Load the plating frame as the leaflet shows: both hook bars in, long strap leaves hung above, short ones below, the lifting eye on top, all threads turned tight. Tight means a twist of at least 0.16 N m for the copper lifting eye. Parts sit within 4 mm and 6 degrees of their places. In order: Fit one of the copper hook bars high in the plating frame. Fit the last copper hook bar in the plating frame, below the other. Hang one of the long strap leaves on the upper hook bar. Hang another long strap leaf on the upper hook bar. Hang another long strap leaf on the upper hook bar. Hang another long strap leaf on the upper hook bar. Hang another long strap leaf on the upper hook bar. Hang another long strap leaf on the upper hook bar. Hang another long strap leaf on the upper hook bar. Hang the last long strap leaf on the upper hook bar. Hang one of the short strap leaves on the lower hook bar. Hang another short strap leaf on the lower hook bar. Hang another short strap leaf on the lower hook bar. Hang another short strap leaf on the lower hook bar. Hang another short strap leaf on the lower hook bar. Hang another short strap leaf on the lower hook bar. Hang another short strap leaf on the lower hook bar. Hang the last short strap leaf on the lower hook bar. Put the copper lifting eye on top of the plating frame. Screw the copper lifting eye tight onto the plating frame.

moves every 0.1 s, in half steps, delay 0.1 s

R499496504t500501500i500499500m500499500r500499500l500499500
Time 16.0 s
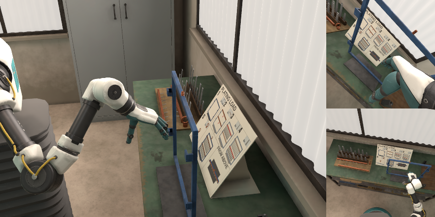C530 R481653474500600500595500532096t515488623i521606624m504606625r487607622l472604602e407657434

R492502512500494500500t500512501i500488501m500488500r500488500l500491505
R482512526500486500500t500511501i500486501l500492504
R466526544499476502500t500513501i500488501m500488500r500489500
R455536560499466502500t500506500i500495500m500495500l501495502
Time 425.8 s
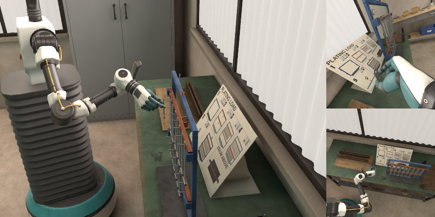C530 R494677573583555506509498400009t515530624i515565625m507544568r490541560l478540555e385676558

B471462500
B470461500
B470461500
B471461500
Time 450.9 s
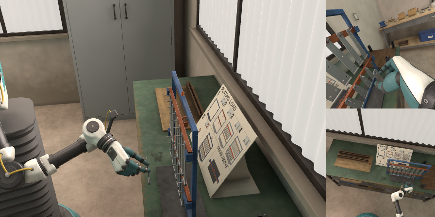C530 R481679465584554507509499400010t515529625i516563626m506543568r490541560l478540554e366680462

R553532428
R555532429
R553532428499500502500
R554530433
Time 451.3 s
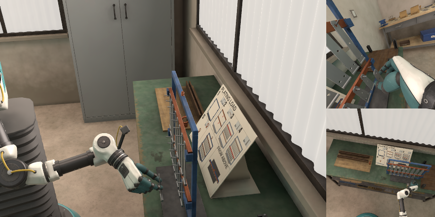C530 R491686451584554507509499400010t515529625i516563626m506543568r490541560l478540554e370677461

R550522452
R545516476
R530508497
R516502503
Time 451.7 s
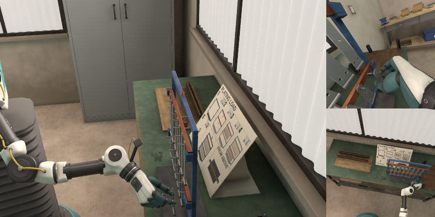C530 R501692443583555507509499400010t515529625i516563626m506543568r490541560l478540554e378676466

R503496503
hold
hold
hold
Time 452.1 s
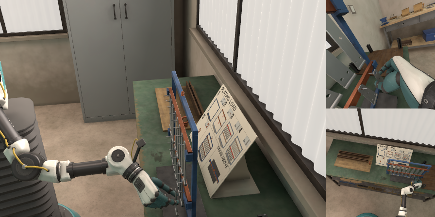C530 R503692443583555507509499400010t515529625i516563626m506543568r490541560l478540554e380676469

hold
hold
hold
R503494503
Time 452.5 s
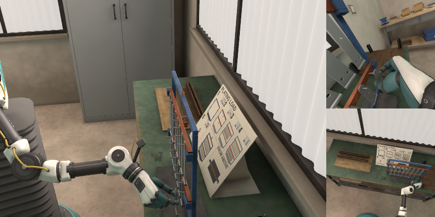C530 R503692443583555507509499400010t515529625i516563626m506543568r490541560l478540554e380676469

R509494505501500498500
R513496506
R513500506
R511500503
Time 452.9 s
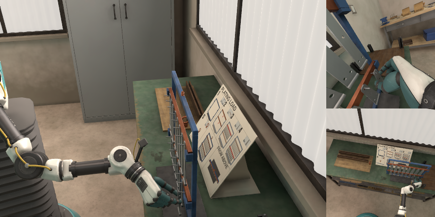C530 R505692444584554507509499400010t515529625i516563626m506543568r490541560l478540554e382676471

R510498503
R506498502
hold
hold
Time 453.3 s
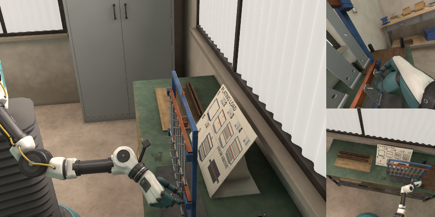C530 R507693444584554507509499400010t515529625i516563626m506543568r490541560l478540554e385676474

hold
R508498500
R516502503
R515500505
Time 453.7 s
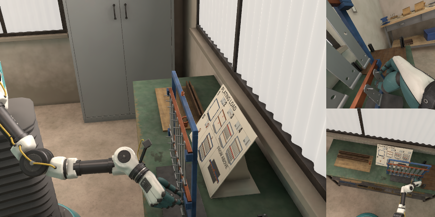C530 R508693444584554507509499400010t515529625i516563626m506543568r490541560l478540554e385676474

hold
hold
hold
hold
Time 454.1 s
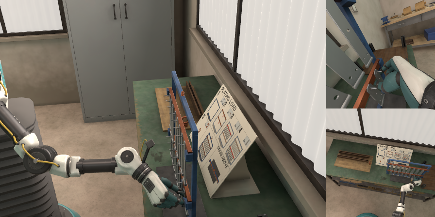C530 R510694444584554507509499400010t515528625i516563626m506543568r490541560l478540554e388675477

Rt501504499i500496499
Rt500501500i500499500
Rt500499500i500501500
Rt500497500i500503500
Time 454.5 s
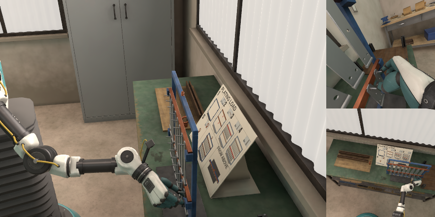C530 R510694444584554507509499400010t515528625i515563626m506543568r490541560l478540554e388675477

Rt500495500i500506500
Rt501495500i500508500m500500502r500500502l500500502
Rt500497500i499509500
Rt500501500i499509500m500500502r500500503l500500503
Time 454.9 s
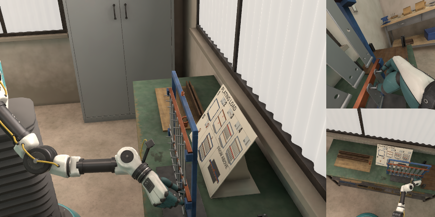C530 R510694445584554507509499400016t515523625i516564625m506543569r490541561l478540555e388675477

Ri499510500m500500502
Ri499510500m500500502r500500502
R493496494i499511501m500500502r500500502l501500501
R479492492i499512501m500500502
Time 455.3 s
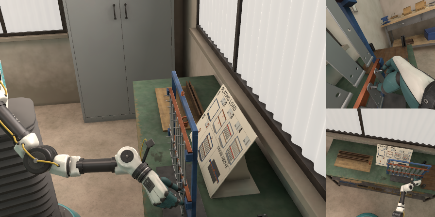C530 R510694445584554507509499400015t515524625i516565624m507543571r490541564l478540558e388675477

R459490490m500500502r500499501
R437486494i499504501m500500502r500499501l500499501
R423486500499500504500i500495501
R420486516497500516500i500493500
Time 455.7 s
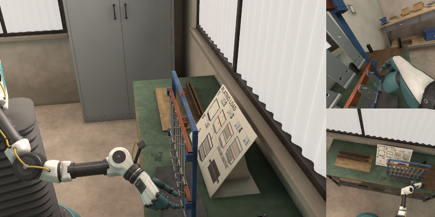C530 R501693443584554506508499400020t515524625i514576626m507543574r490540566l479539559e381676470

R425490534498500529500
R430494546497498537500
R433498549499498539500
R433498549497498539500
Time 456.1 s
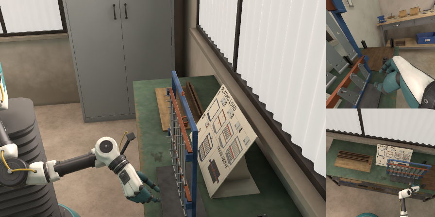C530 R487692449573569506509499400017t515524625i515570625m507543574r490540566l478539559e371675460

R435500549497500539500
R435498549496500541500
R435498549498500541500
R438498546499500539500
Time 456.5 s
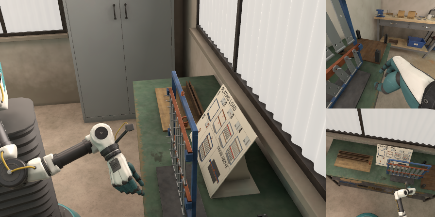C530 R475693457556583504509499400017t515524625i515570625m507543574r490540566l478539559e370676461

R441500545497500537500
R453498538497500530500
R467498528498500522500
R483498516500500513500
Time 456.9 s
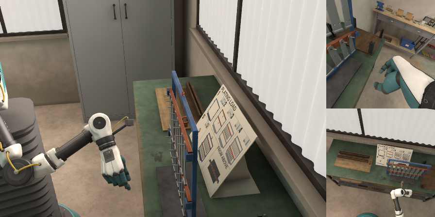C530 R463694465535594503510499400017t515524625i515570625m507543574r490540566l478539559e372680467

R492498506
hold
hold
hold
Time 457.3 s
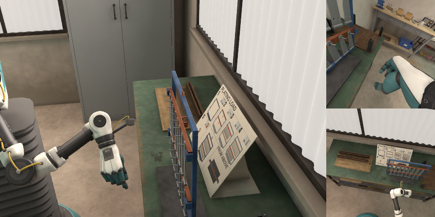C530 R461694467530595503510500400017t515524625i515570625m507543574r490540566l478539559e373681469

hold
hold
R499498502
hold
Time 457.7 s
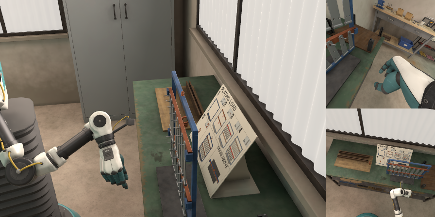C530 R461694467530596503510500400017t515524625i515570625m507543574r490540566l478539559e373681469

hold
hold
hold
B502503500
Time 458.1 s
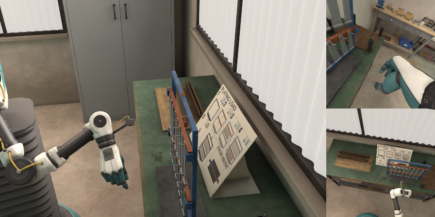C530 R461694467530595503510500400017t515524625i515570625m507543574r490540566l478539559e373681469

B507509500
B512516500
R502496509 B517522500
B522528500
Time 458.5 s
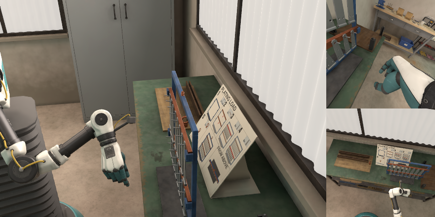C530 R462694472530595503510500400017t515524625i515570625m507543574r490540566l478539559e374681473

B526533500
B530539500
B533544500
B536548500
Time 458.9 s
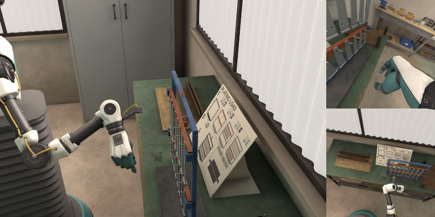C530 R468694490530595503510500400017t515524625i515570625m507543574r490540566l478539559e379681490

B539551501
B542554501
B544556500
B544557500
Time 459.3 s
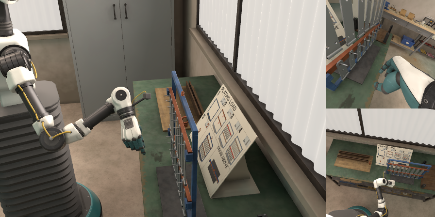C530 R475694518530595503510500400017t515524625i515570625m507543574r490540566l478539559e386681517

B544557500
B544558500
B543556500
B542555500
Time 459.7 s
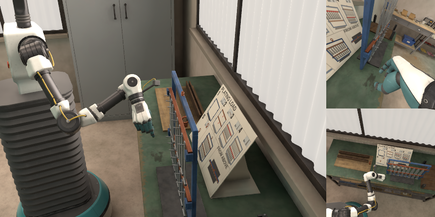C530 R482694544530596503510500400017t515524625i515570625m507543574r490540566l478539559e395681546

B540552500
B538549501
B535545501
B531541500
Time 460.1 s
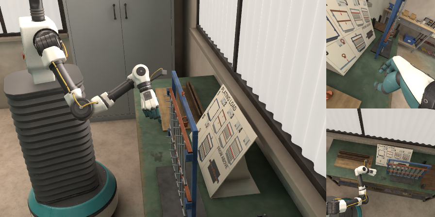C530 R491694574529596503510500400017t515524625i515570625m507543574r490540566l478539559e402681573

B527535500
B523530500
B518524500
B513518500
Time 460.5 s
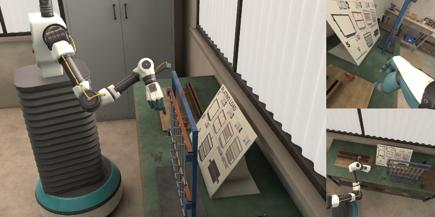C530 R496694592529596503510500400017t515524625i515570625m507543574r490540566l478539559e407681592

B509511500
B504505500
hold
hold
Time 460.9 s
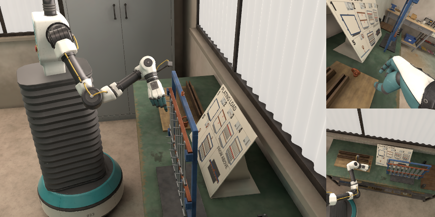C530 R497694597529596503510500400017t515524625i515570625m507543574r490540566l478539559e409681598

hold
hold
hold
hold
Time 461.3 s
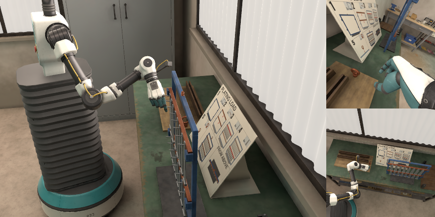C530 R497694597530595503510500400017t515524625i515570625m507543574r490540566l478539559e409681599

hold
hold
R518500501500500506500t501503499i501498500
R541504502498502514500t501506499i501495499m500500498r500500498l501500499
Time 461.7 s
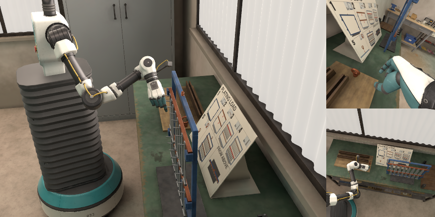C530 R497694597529596503510500400017t515524625i515570625m507543574r490540566l478539559e409681599

R564510502498502522500t500503500i500498500m499500500r501500500l501500500
R576514504496502526500t500504499i500497499m500500498r500500498l500500499
R579516503496502526500t500499500i500499500m500500501r500500501l500500501
R570516504497502524500t500503499i500497499r499500500l500501500
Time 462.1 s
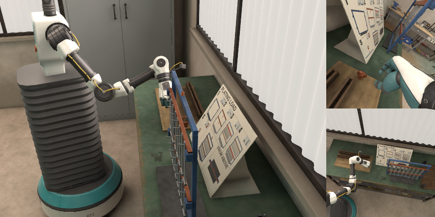C530 R509697597515599502509500400010t515529624i515566625m506543573r490540565l479539559e422680613

R562518502498502520500m500500498r500500498l500501498
R548526502497500516500i500498500
R529540502497500510500t500499501i500502501m500500501r500500501l500499501
R510548503t500501500i500499500m500500501r500500501l501499501
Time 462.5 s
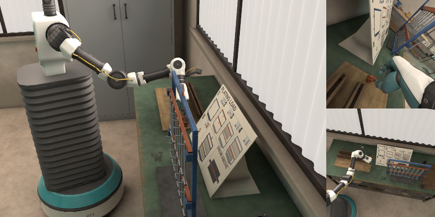C530 R520702597500600501508501400007t515531623i516564624m507543571r490540563l478540557e437669628

R500546500t500496501i500501501m500500502r500500502l501499502
R498534499m500501502r500500501
R496518499l500500501
R498506501r500500501
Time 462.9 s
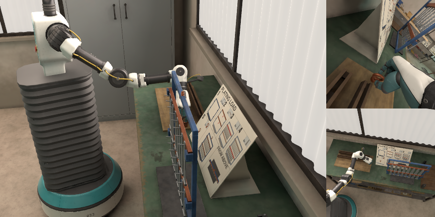C530 R521711597500600500508500400012t515528624i516566626m507543574r490540565l479539559e438668630

hold
hold
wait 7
R496494501
hold
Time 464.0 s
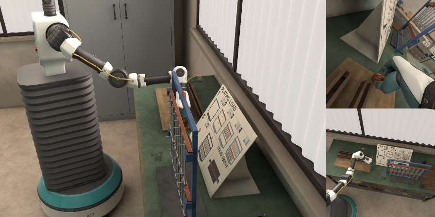C530 R521712597500600500508500400012t515527624i516566626m507544574r490540566l479539560e438668631

hold
R496496501
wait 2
Rt500505500i500494500
hold
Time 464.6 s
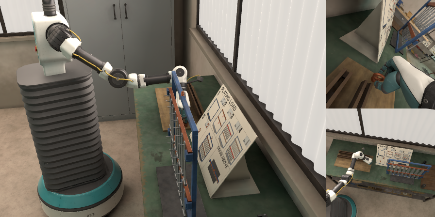C530 R521712597500600500508500400012t515527624i516566626m507544574r490540566l479539560e438668630

Rt500505500i500494500
Rt500505500i501493500
Rt500504500i501494500
Rt500505500i501493500
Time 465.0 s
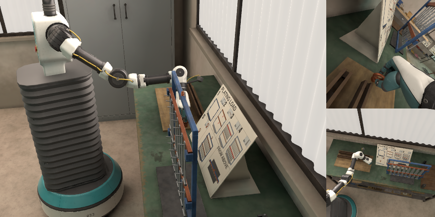C530 R521712597500600500508500400002t515534625i516558626m507544575r490540566l479539560e438668630

Rt500505500i501494499
Rt499505500i500496499
Rt500505500
Rt500502499i500498499
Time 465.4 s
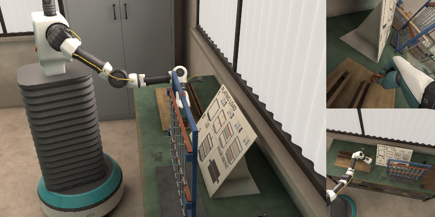C530 R521712597500600500508500400000t515539625i517552626m507544575r490540566l479539560e438668630

Rt500506498i501493498m500500498r500500498l500500498
Rt500504498i501494498m500500497r500500497
Rm500500497r500500497l501500497
Rt501506498i501493498m500500497r500500497
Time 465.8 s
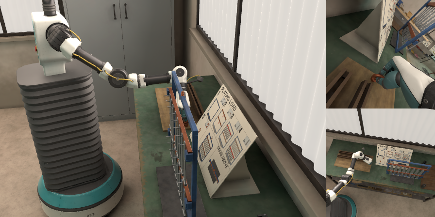C530 R521712597500600500508500400000t515540624i517551625m507544572r490540564l478539558e438668630

Rm500500497r500500497l501501498
Rm500500497l500501498
Rm500500497r500501498
Rm500500497l500501498
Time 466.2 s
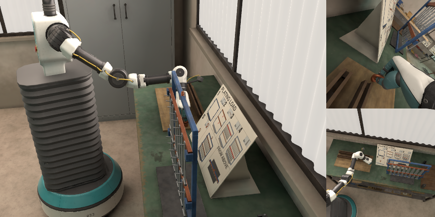C530 R521712597500600500508500400000t515539624i517551625m507544569r490540561l479540555e438668630

hold
R498492501r500501499
R498476501
R498456501
R498432501500498500500
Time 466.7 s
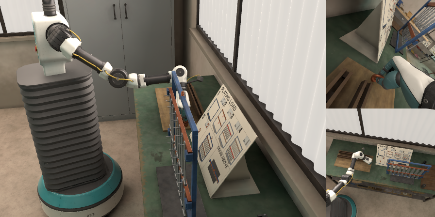C530 R521711597500600500508500400000t515539624i517551625m507544566r490541559l479541553e438668630

R499418504500494500500
R501404511500486500500
R505394518500478500500
R508384523500468500500
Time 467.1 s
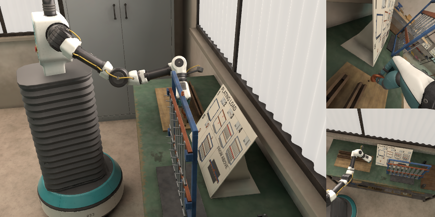C530 R521697598500600500512500401000t515539624i517551625m507544566r490542559l479541553e439666629

R511382526500464500500
R510378528500460500500
R510380530500460500500
R510380530500460500500
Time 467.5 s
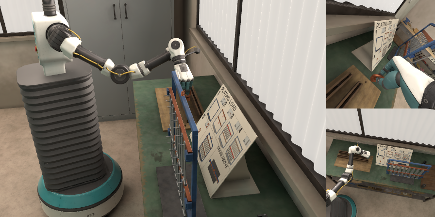C530 R523678602500600500531500405000t515539624i517551625m507544566r490542559l479541553e442661629

R510380530500460500500
R512380531500460500500
R512378531500460500500
R510378530500460500500
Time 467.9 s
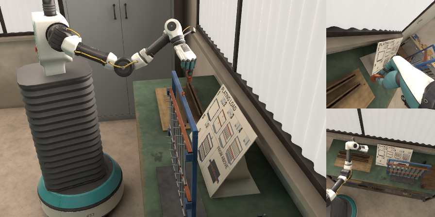C530 R526655607500600500556500417000t515539624i517551625m507544566r490542559l479541553e447652632

R510380528500460500500
R510380528500460500500
R510378530501460498500
R510378530501460498500
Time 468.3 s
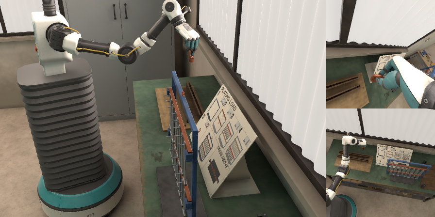C530 R529629613499600500578500437000t515539624i517551625m507544566r490542559l479541553e453636637

R510380530501460498500
R510382530500462500500
R508390528500464500500
R504412522501472498500
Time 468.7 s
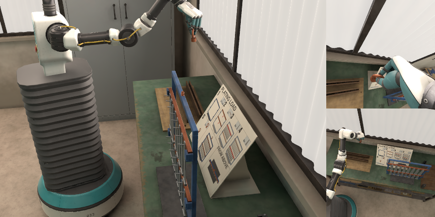C530 R532607619500600500592500460000t515539624i517551625m507544566r490542559l479541553e454613641

R502438515501480498500
R500468508
hold
hold
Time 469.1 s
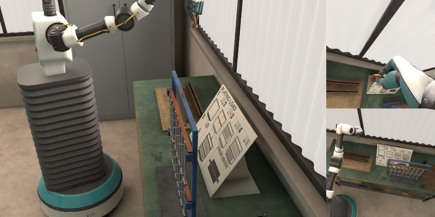C530 R533594622499600500597501474000t515539624i517551625m507544566r490542559l479541553e451597642

R496496501501500498500
hold
hold
hold
